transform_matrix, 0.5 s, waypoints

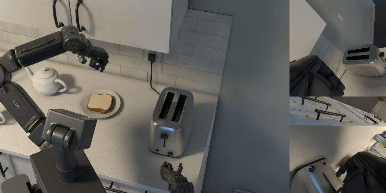R 484 53 1054, 75 62 -23, -65 62 -43, 25, tips 12 13 105, 13 65 105, 6 37 62, -9 34 56, -18 33 50. L 332 377 1375, 0 0 -100, -100 0 0, 0, tips 19 -38 69, 14 -41 105, 5 -37 64, -8 -33 58, -19 -32 51. Camera -126 -798 2490, 34 62 -71, 88 -48 1
right matrix: 0.129 -0.649 0.749 0.484 -0.473 0.624 0.622 0.053 -0.872 -0.435 -0.226 1.054; gripper: 0.025; thumb: 0.012 0.013 0.105; index: 0.013 0.065 0.105; middle: 0.006 0.037 0.062; ring: -0.009 0.034 0.056; little: -0.018 0.033 0.050
left matrix: 0.002 -1.000 -0.001 0.332 -1.000 -0.002 -0.002 0.377 0.002 0.001 -1.000 1.375; gripper: 0.000; thumb: 0.019 -0.038 0.069; index: 0.014 -0.041 0.105; middle: 0.005 -0.037 0.064; ring: -0.008 -0.033 0.058; little: -0.019 -0.032 0.051

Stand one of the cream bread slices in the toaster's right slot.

right ring: -0.008 0.034 0.055; little: -0.017 0.033 0.050
left matrix: 0.006 -1.000 0.005 0.370 -0.998 -0.005 0.066 0.391 -0.066 -0.006 -0.998 1.343; thumb: 0.018 -0.038 0.068; middle: 0.005 -0.037 0.062; ring: -0.008 -0.034 0.056; little: -0.018 -0.032 0.050
